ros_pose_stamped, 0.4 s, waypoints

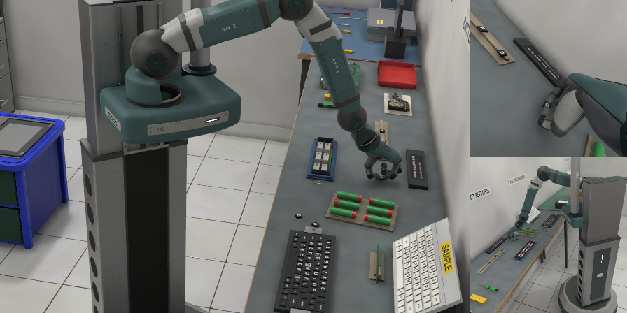R 240 590 6, -8 4 -100, 43 90 0, 4, tips 18 33 106, 19 59 108, 6 45 64. Base. Camera 1456 -560 922, -77 43 -47, 47 88 4
pose: {position: {x: 0.2396, y: 0.5896, z: 0.0059}, orientation: {x: -0.220, y: -0.975, z: -0.010, w: 0.043}}
gripper: {position: 0.0041}
thumb: {thumb_x: 0.0181, thumb_y: 0.0328, thumb_z: 0.1063}
index: {index_x: 0.0187, index_y: 0.0588, index_z: 0.1084}
middle: {middle_x: 0.0064, middle_y: 0.0450, middle_z: 0.0642}
base: {forward: 0.0000, left: 0.0000, turn_left: 0.000}

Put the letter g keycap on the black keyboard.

pose: {position: {x: 0.2373, y: 0.4483, z: 0.0382}, orientation: {x: -0.258, y: -0.965, z: -0.011, w: 0.038}}
gripper: {position: 0.0000}
thumb: {thumb_x: 0.0176, thumb_y: 0.0352, thumb_z: 0.1049}
index: {index_x: 0.0193, index_y: 0.0547, index_z: 0.1065}
middle: {middle_x: 0.0064, middle_y: 0.0450, middle_z: 0.0641}
base: {forward: 0.0003, left: 0.0000, turn_left: 0.000}
